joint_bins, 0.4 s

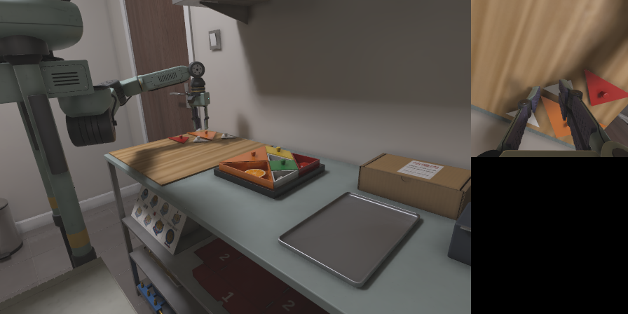R joints -68 98 79 92 81 100 127, 725 190 98, -1 -1 -100, -46 89 0, 34. Torso joints 619. Base. Camera 29 -857 369, 61 72 -33, 75 -66 -6

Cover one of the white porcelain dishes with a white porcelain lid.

124 122 134 113 136 124 149 71 128 128 128 128
